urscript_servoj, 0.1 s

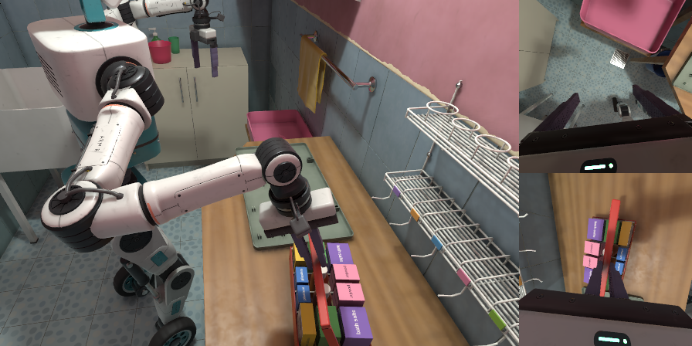R joints 107 135 -95 112 -105 82 108, 186 -671 166, 26 -23 -94, -70 62 -35, 15. L joints 97 44 -87 85 -86 98 -138, 521 257 226, 0 0 -100, 0 -100 0, 128. Torso joints 388. Base. Camera -160 -888 687, 52 60 -61, 76 -65 2
servoj([1.8698, 2.3486, -1.6495, 1.9471, -1.8281, 1.4328, 1.8835]) # right
rq_move(225) # right
servoj([1.6855, 0.7616, -1.5145, 1.4854, -1.4989, 1.7124, -2.4090]) # left
rq_move(0) # left
set_torso([0.388])
set_base([0.000, 0.000, 0.0000])

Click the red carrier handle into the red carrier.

servoj([1.8791, 2.3473, -1.6557, 1.9489, -1.8317, 1.4373, 1.8863]) # right
rq_move(238) # right
servoj([1.6869, 0.7598, -1.5141, 1.4831, -1.4981, 1.7143, -2.4093]) # left
set_torso([0.387])
set_base([0.000, 0.000, 0.0004])
